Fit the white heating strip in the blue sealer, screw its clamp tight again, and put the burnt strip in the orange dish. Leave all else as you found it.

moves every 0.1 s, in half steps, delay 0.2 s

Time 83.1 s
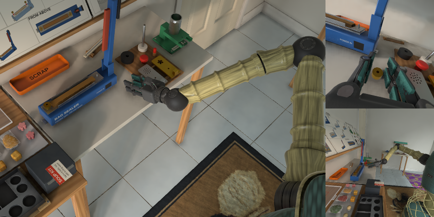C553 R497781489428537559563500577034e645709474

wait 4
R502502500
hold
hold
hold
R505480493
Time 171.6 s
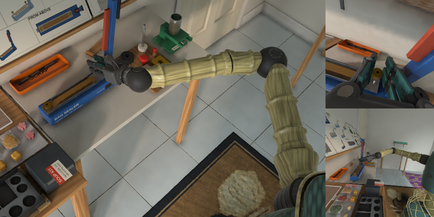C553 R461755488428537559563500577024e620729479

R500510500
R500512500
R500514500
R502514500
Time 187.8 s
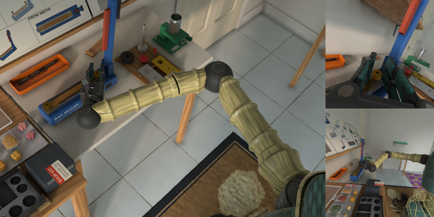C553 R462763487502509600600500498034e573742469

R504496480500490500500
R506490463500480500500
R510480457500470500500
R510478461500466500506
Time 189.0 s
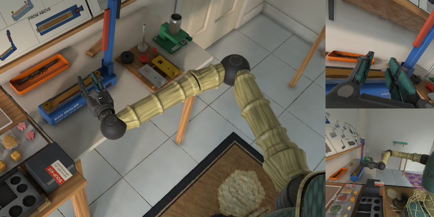C553 R454758467447509584585500553040e590737475

R458504458500460500500
R458502458500460500500
R460502458500460500500
R460504458500460500500
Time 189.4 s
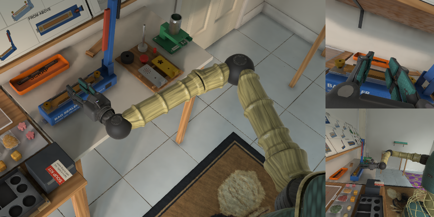C553 R445759457426509566566500575040e593737476

R460504458500460500500
R458506460500462500500
R453514469500466498500
R450522479500474498500
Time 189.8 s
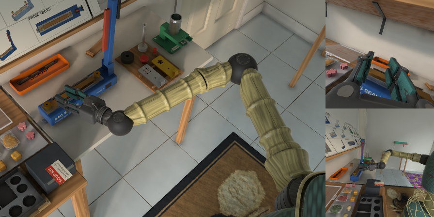C553 R437759448410508543543500590040e595736476

R453524495500486500500
R460522506
R477512506500498500500
hold
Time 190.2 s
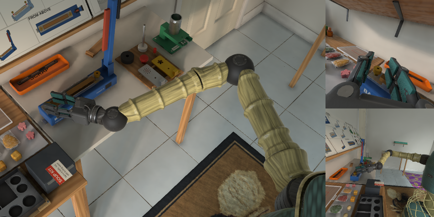C553 R427763445405509529529500596040e590738475

hold
hold
hold
hold
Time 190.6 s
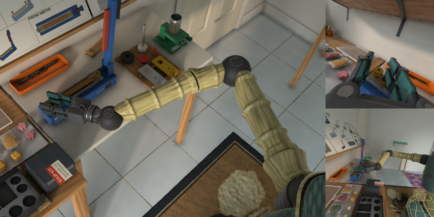C553 R425763446404509528528500596040e589739475

R500502500
R500504500
hold
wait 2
R501502510500500500488
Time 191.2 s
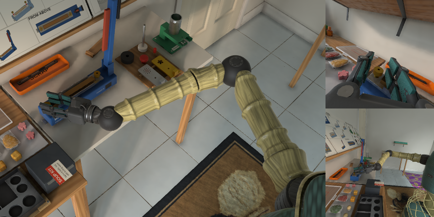C553 R425764446404509528528500596040e589739475

R498502518
R464500526
R433500529
R439502512
R479504488
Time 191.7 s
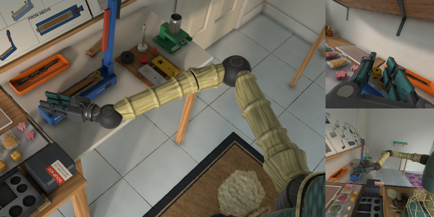C553 R422763448404509527527500596030e588739474

R533500471
R565500469
R557500490
R521500512
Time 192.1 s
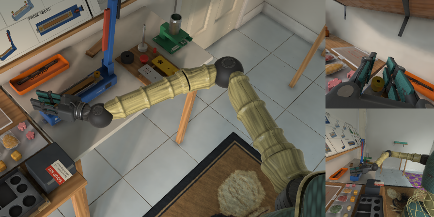C553 R418764448405509528529500596029e584739473

R466502525
R433502531
R441502512
R479502488
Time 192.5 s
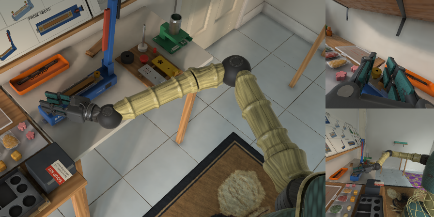C553 R420763449404509527527500596029e584738473

R531500473e519504506
R565500471
R557500490
R521498514
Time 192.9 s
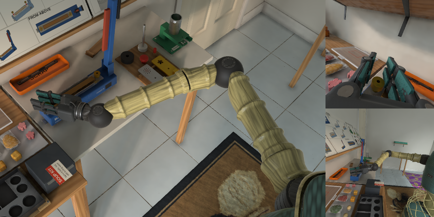C553 R420764447405509528529500596029e587740474

R469502527
R433504529
R439504510
R475504488
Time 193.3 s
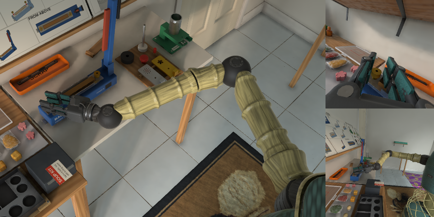C553 R420763448404509527527500596030e584739473

R529500473
R565500469
R554500478500494500500
R519500490500486500500
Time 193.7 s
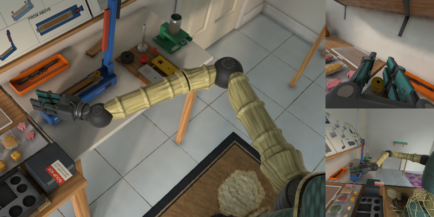C553 R419764448405509528528500596029e587739474

R498502496500480500500
R496502502500478500500
R494502505498480500500
R494502505498486500500
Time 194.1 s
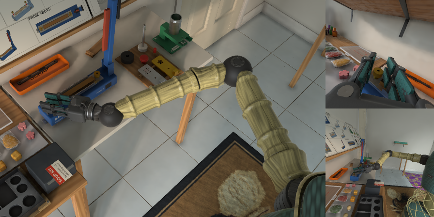C553 R424764447402509518518500598029e592740475

R498502504500492500500
hold
hold
R500500498500500500472
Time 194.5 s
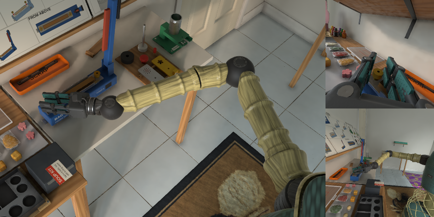C553 R423764447401509509509500600028e593740476

hold
hold
hold
hold
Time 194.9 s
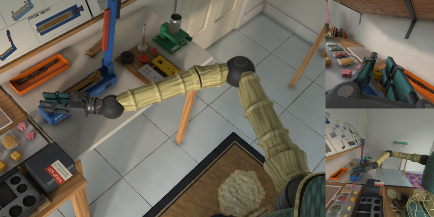C553 R423764447401509509509500600024e594740476

hold
R500500500500516500500
R500500498500530500500
R498500498500536500500
R498500498500536502500
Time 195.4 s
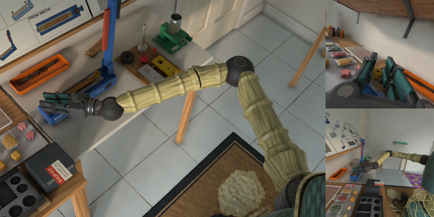C553 R423764447402509516516500599024e593740475

R498500498500536502500
R498500498500536500500
R498500498500534500500
R500500498500534502500
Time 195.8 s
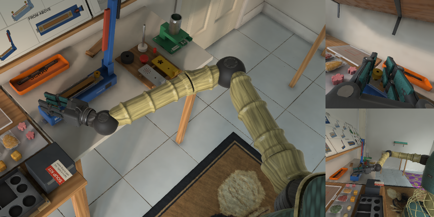C553 R423764447409509541541500591025e584739473

R500500498500534502500
R498500498500534500500
R498500498500534500500
R498500498500530502500
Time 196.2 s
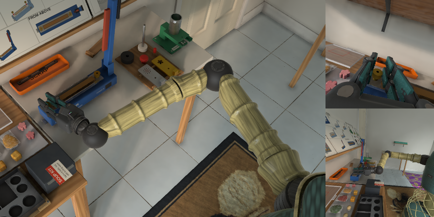C553 R423764447425509565565499576023e569740467

R500500498500522502500
hold
hold
R500500498500514500500
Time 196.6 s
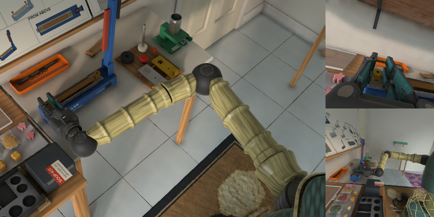C553 R423764446434509575575500566023e562741464

R500500498500524500500
R498500496500528500500
R498500496500526502500
R500500496500518502500
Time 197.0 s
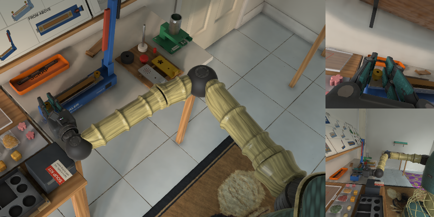C553 R422764446444509583583499556023e556741461

hold
hold
R502500500500500500500
hold
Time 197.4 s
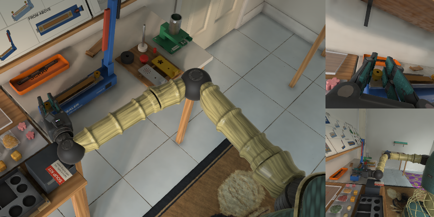C553 R422764446450508586586500550023e553742458

hold
R500500498
R500500498500500500511
hold
hold
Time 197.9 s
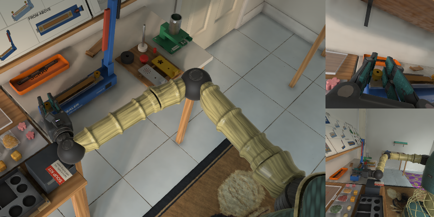C553 R422764446450509586586500551024e553742459

hold
R500502498
R508496483500502500500
R519486464500502500540
R532472457494500497540
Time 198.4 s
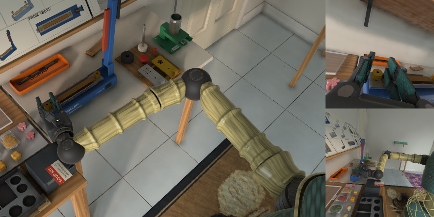C553 R422764446450509586586500551034e553742458

R542462462487496491540
R548464475480494486540
R547472491476492482536
R546476499474490481500
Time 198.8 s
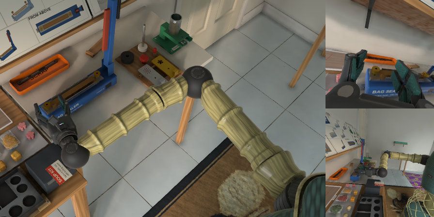C553 R429758438449514585586500551076e554739460

R546478499474490481500
R544478500474490481500
R544478500472490481500
R544478500472490481500
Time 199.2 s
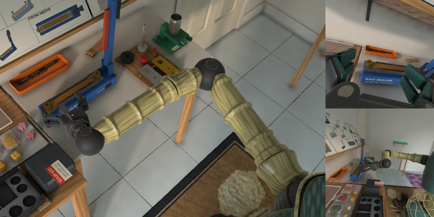C553 R439752437447535577582498557112e564734465

R544480500474490482500
R536484498478492484500
R528486499485494487500
R514492499491496493500
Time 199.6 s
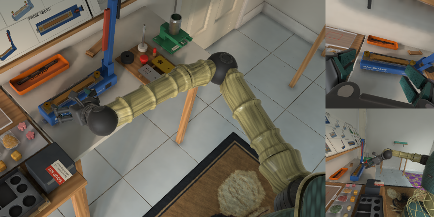C553 R448747437447556564577499564112e575730470

hold
R500502500
hold
hold
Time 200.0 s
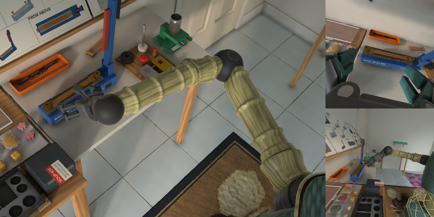C553 R452745436449564557575500567112e579729471

hold
hold
hold
hold
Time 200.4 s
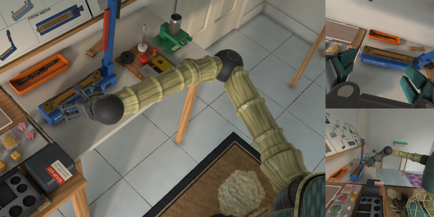C553 R452745436449564557575500566112e579729471

hold
hold
hold
hold
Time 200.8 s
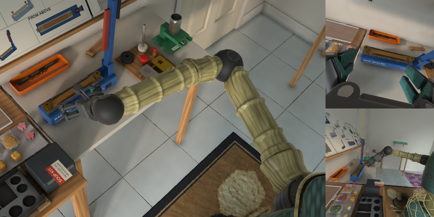C553 R452745436449564558575500566112e579729471

done
